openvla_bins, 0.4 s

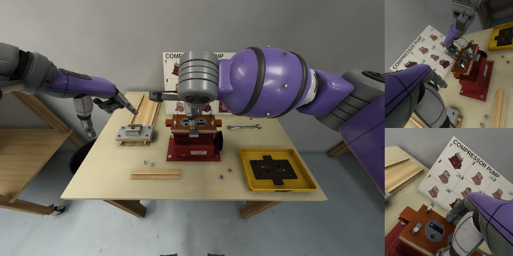R 1 -32 432, 2 66 75, 3 -75 66, 56, tips 14 12 124, 21 81 125, 4 84 125, -12 78 122. L -197 -18 327, 0 67 74, -68 54 -49, 67, tips 15 10 123, 16 -102 125, 6 -43 74, -10 -41 66. Base. Head 0 48. Camera 477, 0 -67 -74

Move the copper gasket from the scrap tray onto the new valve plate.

128 128 129 128 128 128 224 128 112 128 129 141 127 128 137 128 128 137 127 128 128 128 128 128 128 180 128 128 128 128 128 128 128 128 128 128 128 128 128 128 128 128 128
